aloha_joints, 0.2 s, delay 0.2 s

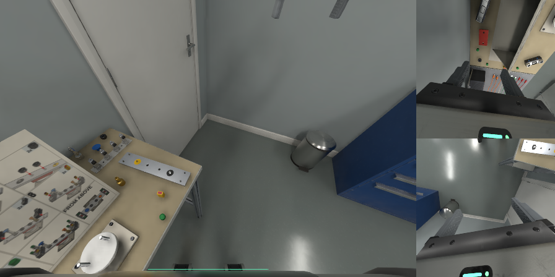R joints 125 27 -94 60 -68 115 -143, 493 -198 1317, 0 0 -100, 0 100 0, 110. L joints 49 126 -50 92 -75 99 -55, 158 627 1173, -15 8 -99, -49 -87 0, 71. Torso joints 485. Base. Head 0 49. Camera 118 0 1356, 66 0 -75, 0 -100 0
[0.859, 2.194, -0.880, 1.609, -1.313, 1.729, -0.960, 0.65, 2.183, 0.465, -1.648, 1.042, -1.178, 2.011, -2.497, 1.00, 0.485, 0.000, 0.000, 0.000, 0.000, 0.851]

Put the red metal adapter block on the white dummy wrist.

[0.831, 2.178, -0.899, 1.492, -1.324, 1.730, -0.936, 0.65, 2.183, 0.464, -1.648, 1.041, -1.179, 2.011, -2.498, 1.00, 0.485, 0.000, 0.000, 0.000, 0.000, 0.850]
